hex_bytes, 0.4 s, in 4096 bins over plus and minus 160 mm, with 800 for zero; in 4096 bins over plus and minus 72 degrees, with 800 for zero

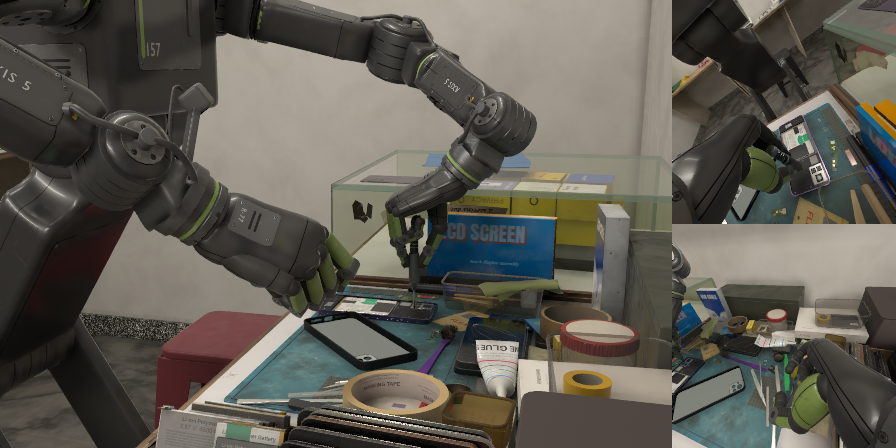R -31 214 699, 20 76 61, 95 0 -30, 16, tips 17 25 107, 17 69 108, 6 44 74, -10 40 66, -21 39 59. L 104 265 1004, -4 100 9, 98 5 -20, 1, tips 17 -34 124, 16 -56 126, 6 -45 62, -10 -44 55, -20 -38 54. Base. Camera 349, 0 21 98, 100 1 0

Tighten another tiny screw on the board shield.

800800800800800800D498008008008008008008008008008008008008008008007F97FA8017F8804875FFF800800800800800800800800800800800800800800800800800800
